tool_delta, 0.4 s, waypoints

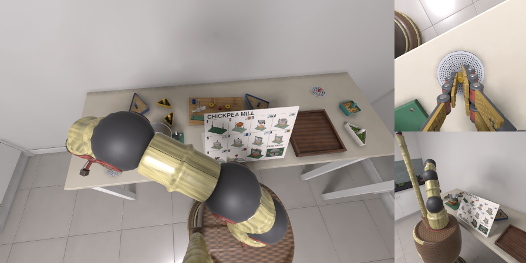R -417 843 241, 1 100 0, -96 1 29, 9. Camera 870, 1 89 46, 100 -1 0

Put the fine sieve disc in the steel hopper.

R492490392499500502491
